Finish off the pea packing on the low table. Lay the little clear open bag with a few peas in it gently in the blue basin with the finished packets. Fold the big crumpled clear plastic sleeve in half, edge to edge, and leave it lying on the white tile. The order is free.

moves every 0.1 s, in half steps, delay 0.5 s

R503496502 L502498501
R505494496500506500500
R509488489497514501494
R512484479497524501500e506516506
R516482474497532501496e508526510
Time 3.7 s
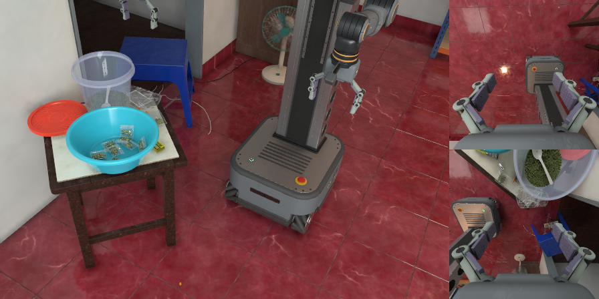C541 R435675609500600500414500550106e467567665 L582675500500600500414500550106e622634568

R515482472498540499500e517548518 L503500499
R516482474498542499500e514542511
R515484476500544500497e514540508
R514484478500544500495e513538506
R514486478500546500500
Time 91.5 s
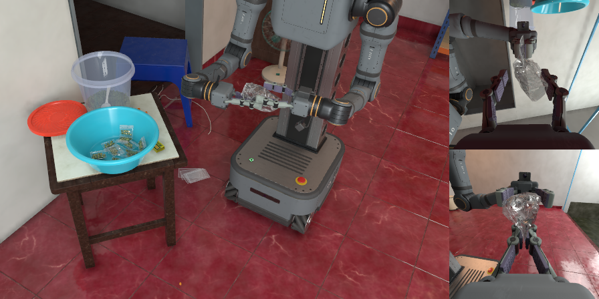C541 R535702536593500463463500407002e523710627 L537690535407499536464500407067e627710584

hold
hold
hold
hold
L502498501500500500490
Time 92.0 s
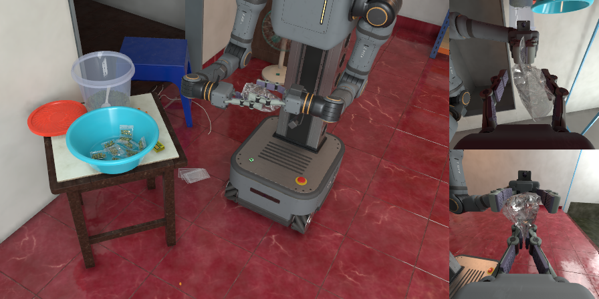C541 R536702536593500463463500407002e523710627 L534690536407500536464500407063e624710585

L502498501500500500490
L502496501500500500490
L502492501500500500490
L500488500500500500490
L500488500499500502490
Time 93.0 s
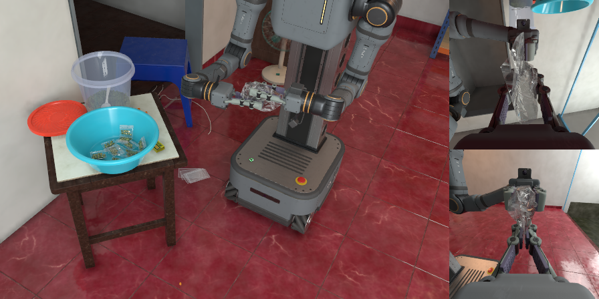C541 R535702536593500463463500407002e523710627 L534688536407500536464500407021e623710585

L500500500500500500492
L500498500500500500495
L501498503
hold
L502498501500500500495
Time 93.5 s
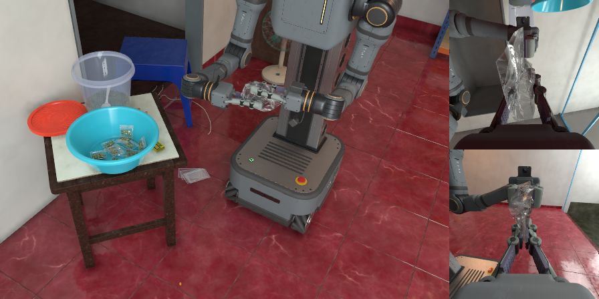C541 R535702536593500463463500407002e523710627 L534688536407500536464499407011e623710585

L502498501
hold
hold
hold
hold
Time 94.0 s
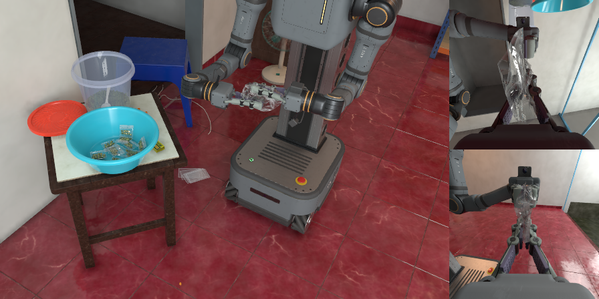C541 R535702536593500463463500407002e523710627 L534688536407500536464500407002e623710585

hold
hold
hold
L502498501500500500530
hold
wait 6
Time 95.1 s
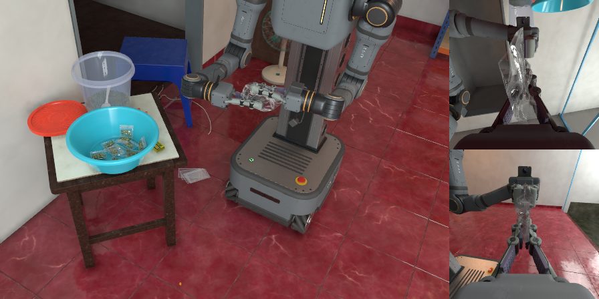C541 R535702536593500463463500407002e523710627 L534688536407500536464500407005e623710585

L508500498
L521500492
L542502486500500500504
L559500480
L566500477
L561498476
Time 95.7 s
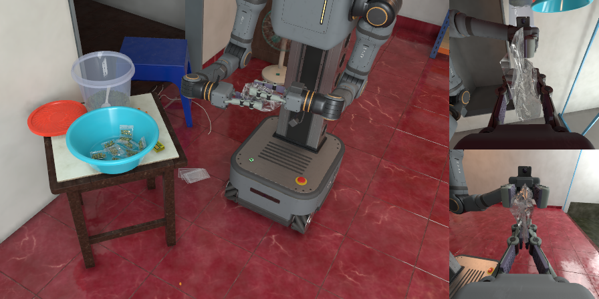C541 R535702536593500463463500407002e523710627 L534688536407500536464500407032e623710585

L546498481502500501482
L530496490
L514496497
hold
hold
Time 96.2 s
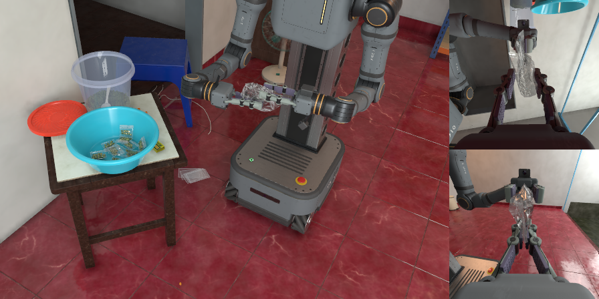C541 R536702536593500463463500407002e522710627 L544688532407501536464500407036e645708575

L502498501
L502498501500500500491
L502498501500500500491
L501498503499500502491
hold
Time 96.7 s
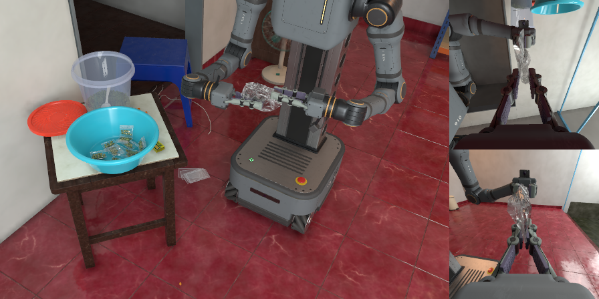C541 R536702536593500463463500407002e523710627 L549688530407500536464501407018e652706571

L499498502500500500494
L500498500
hold
L502498501498500499495
hold
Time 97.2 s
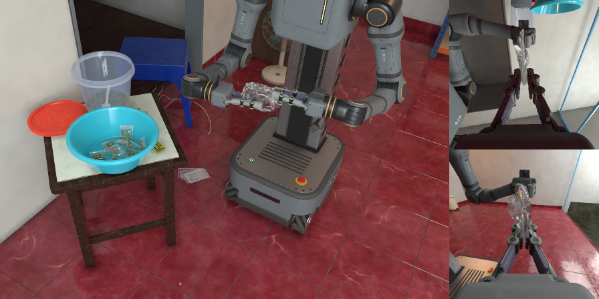C541 R536702536593500463463500407002e523710627 L549688530407500536464500407008e653706571

hold
hold
hold
hold
hold
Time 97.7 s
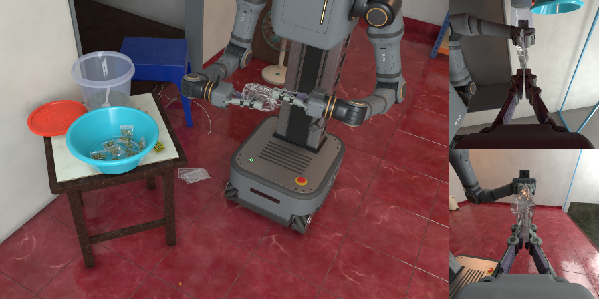C541 R536702536593500463463500407002e523710627 L549688530407500536464500407002e653705571

hold
hold
R502498501500500500534
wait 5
R492500505
R477502512
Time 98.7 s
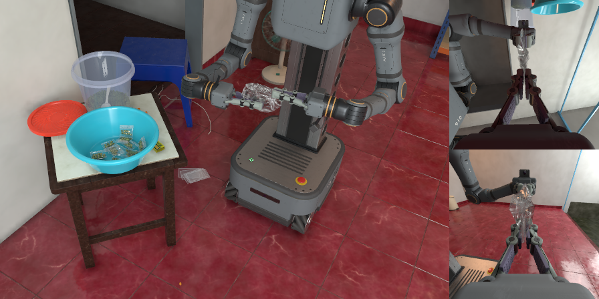C541 R536702536593500463463500407014e523710627 L549688530407500536464500407002e653705571

R453506520500500500504
R430510530
R413512536
R402516541
R411528542507504500504
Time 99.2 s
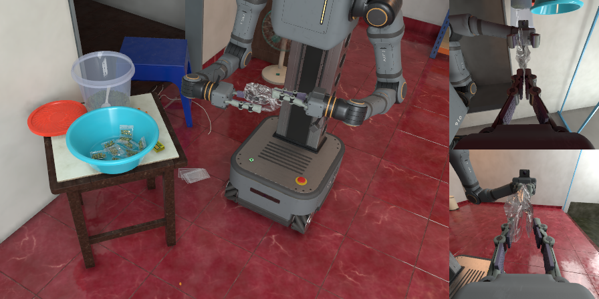C541 R536702536593500463463500407036e522710627 L549688530407500536464500407002e653705571

R432542543519512500500
R456554541528520501503
R471560541534526502500
R476560539536526503503
R477560538537526501500
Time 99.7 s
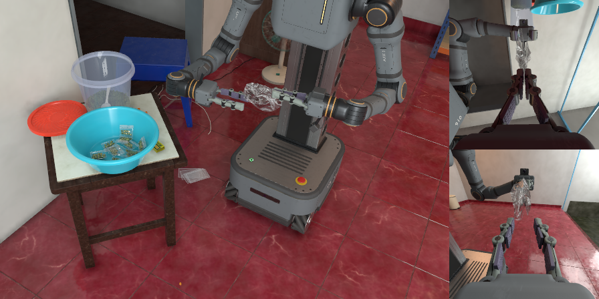C541 R518705542593500463463500407041e505705634 L549688530407500536464500407002e653705571

R480560537537526501503
R483562536536528503500
R485562536536528503504
R485562536536528503500
R486560538534526502503
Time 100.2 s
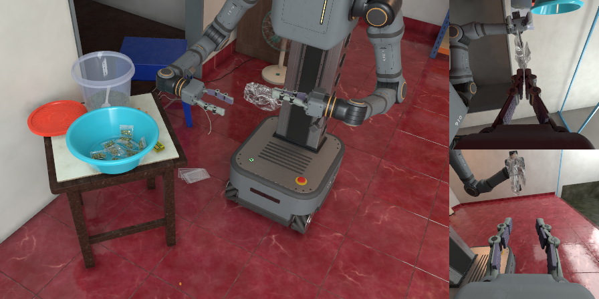C541 R509717551586511450449519416050e500700650 L549688530407500536464500407002e653705571

R485562540536526503500
R487562541536526503503
R487564541536528503500
R487564544533528504503
R487564544533528504500
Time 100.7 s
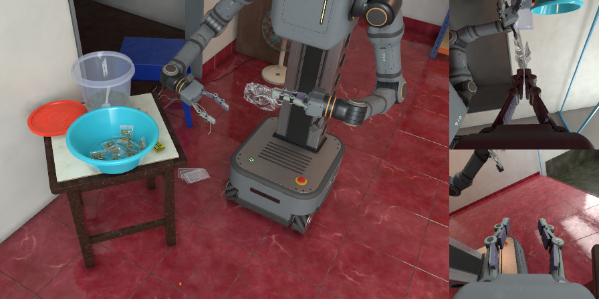C541 R505731558574527439433539437058e499693664 L549688530407500536464500407002e653705571

R487564548536528503503
R487564548536528503500
R485564552534530502504
R484564553533530504500
R485564556533530504503
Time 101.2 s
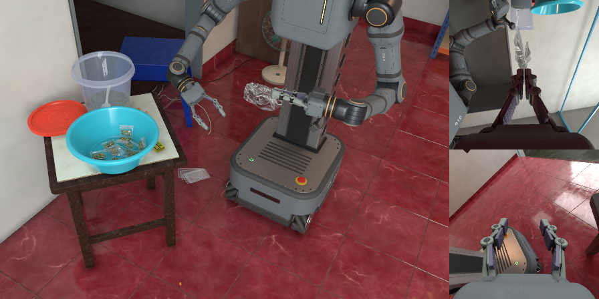C541 R501745567560545434422550463066e499686673 L549688530407500536464500407002e653705571

R484564558533530504500
R482562560532532501504
R481562561532532501500
R482562564531532503504
R482560564531532503500
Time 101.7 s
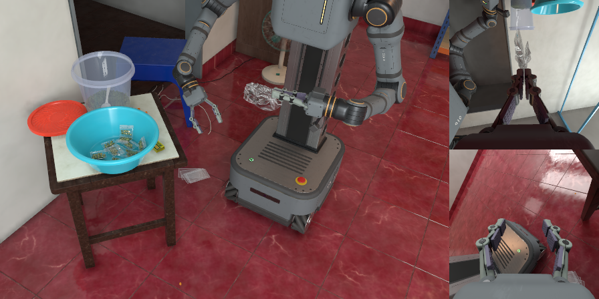C541 R498758577546562436416554492073e500683678 L549688530407500536464500407002e653705571

R483560567531532503503
R481558566531534503500
R482558568531534503504
R482558568529532502500
R482558571529532502504
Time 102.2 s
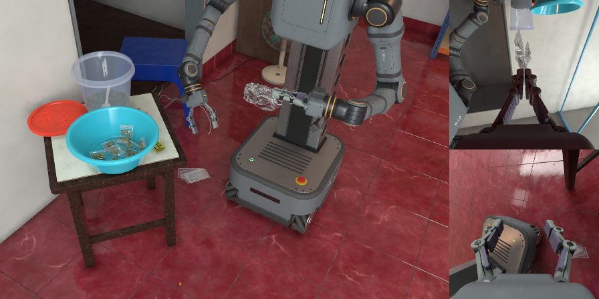C541 R494773591529578445418550528084e504681683 L549688530407500536464500407002e653706571

R482556571531532503500
R482554571531532503503
R482552571531532503500
R483552570531532503504
R483550570533534504500
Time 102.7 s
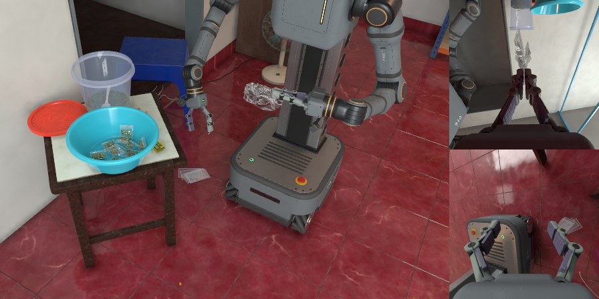C541 R489787606516590459429540558092e509682683 L549688530407500536464500407002e653705571

R484548568532532505503
R486546569532532505500
R489540561527528505500
R489532552523524505500
R493520535517516503500
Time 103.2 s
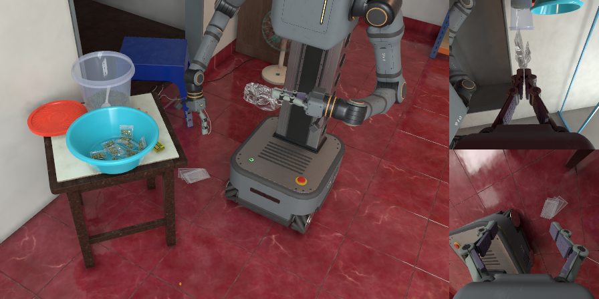C541 R486798620508597475443525579101e513685682 L549688530407500536464500407002e653705571

R496510518
hold
hold
R502498501
hold
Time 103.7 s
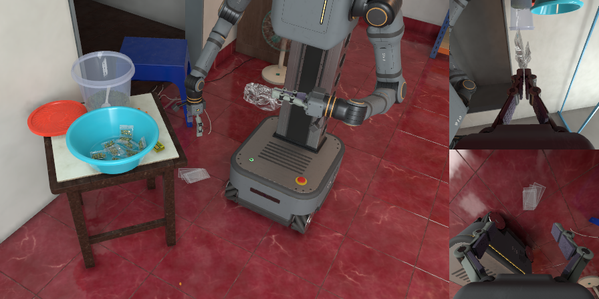C541 R482808635501600497464503593104e516691678 L549688530407500536464500407002e653705571

R502500501 L502502501
R500508500e500510500 L502508501e497510501
R500520500e500522500 L502520501e497522501
R500532500e499534502 L500532500e498536499
R500542500e500544500 L500544500e498546499
R500554500e502554497 L502554501e496552502
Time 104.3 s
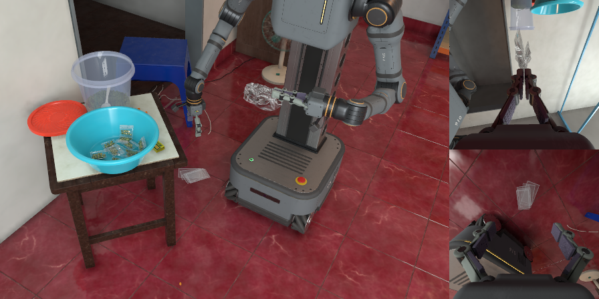C541 R482809636501600500466500594104e517692677 L549688530407500536464500407002e653705571

R500562500e502560492 L502562501e498554503
R500560500e504560493 L502560501e498554503
R502554501e502554497 L502556501e499552502
R500550500e501552498 L502552501e500550500
R500548500e500550500 L503548499e501550498
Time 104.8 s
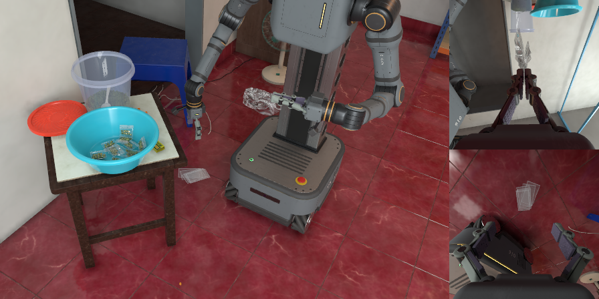C541 R482815636501600500466500594104e517699677 L549694530407500536464500407002e652713571

R500550500e500550500 L501548498e498552499
R500548500e499550502 L500546500e499552497
R500550500e499552502 L502550501e498552499
R500550500e500552500 L502552501e500552500
R502548501e499550502 L502550501e500552500
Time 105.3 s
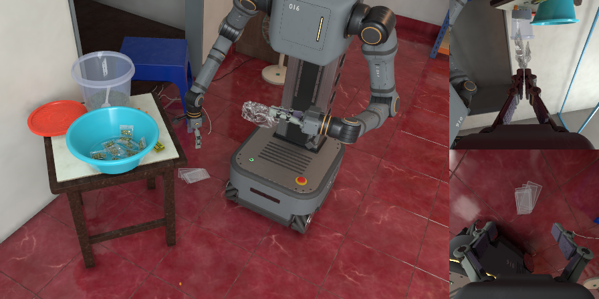C541 R482828636501600500466500594104e517711676 L549707530407500536464500407002e652724572

R500548500e502550501 L502550501e498552499
R500550500e500550500 L502548501e498552499
R500550500e500552500 L502550501e498552499
R500552500e500552500 L500552500e498552499
R500550500e500552500 L500552500e498552499
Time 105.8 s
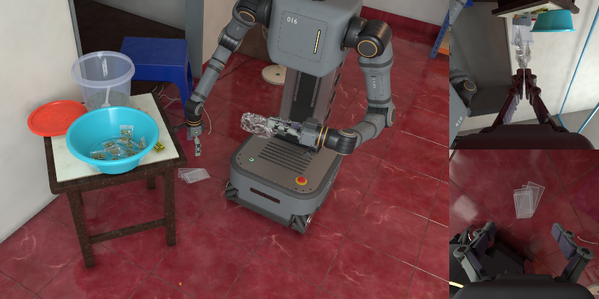C541 R482840636501600500466500594104e517723676 L549718530407500536464500407002e652736572

R500550500e500552500 L502550501e498552499
R500548500e501550503 L502548501e501552498
R500548500e501550503 L502548501e501552498
R500544500e499548506 L502544501e500552496
R500536500e497542510 L500536500e502550492
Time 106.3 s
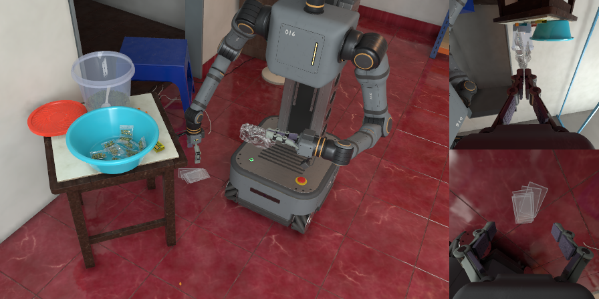C541 R482850636501600500466500594104e517732676 L549728530407500536464500407002e652745572

R502524501e498530508 L501524498e501536494
R502512501
L502504501
hold
hold
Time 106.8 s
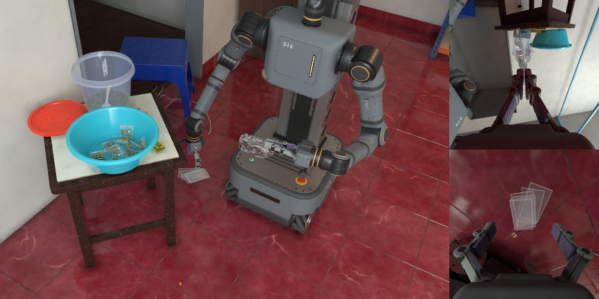C541 R482862636501600500466500594104e517745677 L549740530407500536464500407002e652758571

hold
R501514503500504500500
R501532505500506500500
R502554508499510502500
R501568510499512502500
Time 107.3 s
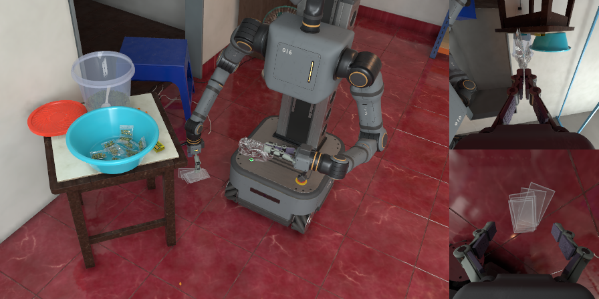C541 R482864636501600500466500594104e517746677 L549743530407500536464500407002e652760571

R501570510501512503500
R502564508502510501500
R501550505
R501536503
R500520500
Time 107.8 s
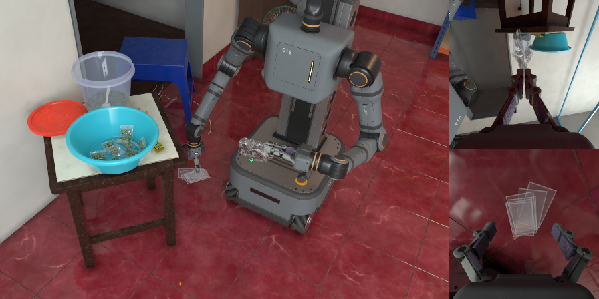C541 R482872637500600499471501596104e518751672 L549743530407501536464500407002e652760571

R500508500
hold
hold
hold
hold
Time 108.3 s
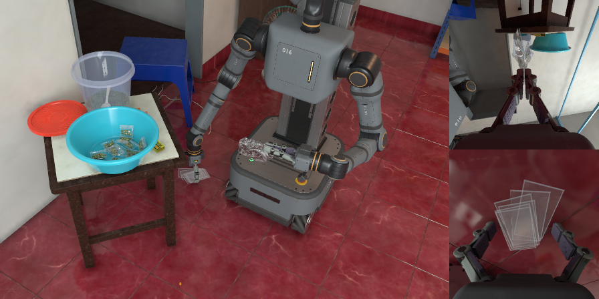C541 R482883638500600500475500597104e519757661 L549743530407500536464500407002e652760571

R501498498
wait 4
R503500499
R506502501
R508502502
R508502502
R506502501
R503504499
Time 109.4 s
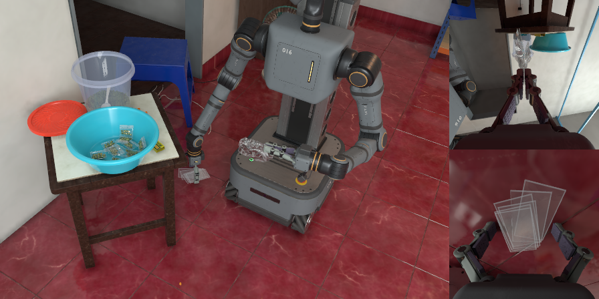C541 R483883638500600500475500597104e519757661 L549743530407500536464500407002e652760571

R500504500
R500504500
R500498500
hold
hold
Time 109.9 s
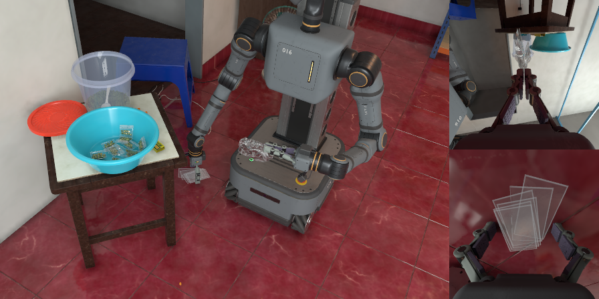C541 R484884639500600500475500597104e519757661 L549743530407500536464500407002e652760571

hold
hold
hold
R500500500
R500502500
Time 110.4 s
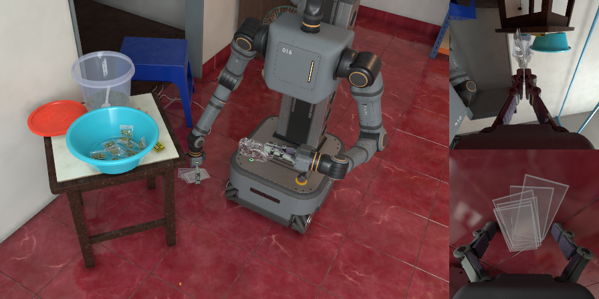C541 R484884639500600500475500597104e519757661 L549743530407500536464500407002e652760571

R500504500
hold
R499502502500500500496
R497502501
R496500500500500500490
R494502499
R491502499
R489504498
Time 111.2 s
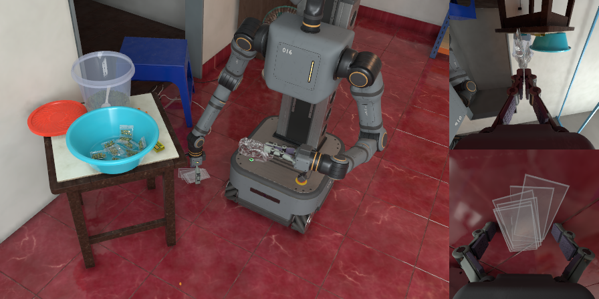C541 R484884639500600500475500597105e519758660 L549743530407500536464500407002e652760571

R488500497499500502490
R488500497499500502490
R486502496
R488502497
R486500496499498502490
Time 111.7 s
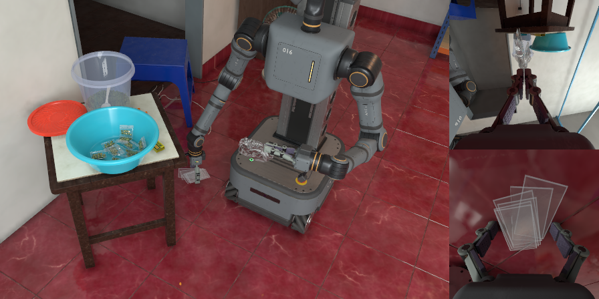C541 R484883639501600500475500597099e519757661 L549743530407500536464500407002e652760571

hold
R490500497
hold
R495500497499500502492
R495500497
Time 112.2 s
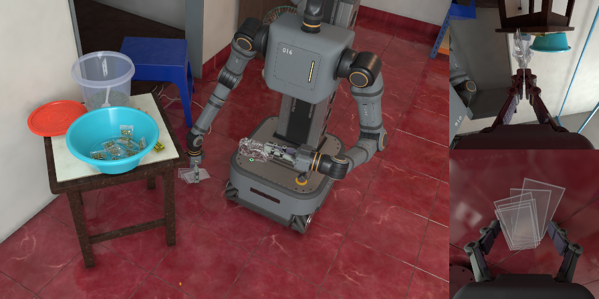C541 R482882638501600500475500597090e518757662 L549743530407500536464500407002e652761571

hold
R498502499
R498502499500500500496
hold
R498502499500500500494
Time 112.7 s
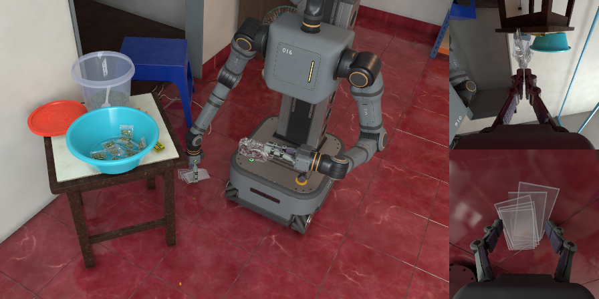C541 R481881638500600500474500597078e518756663 L549743530407500536464500407002e652760571

R498500499
hold
hold
R500500500
hold
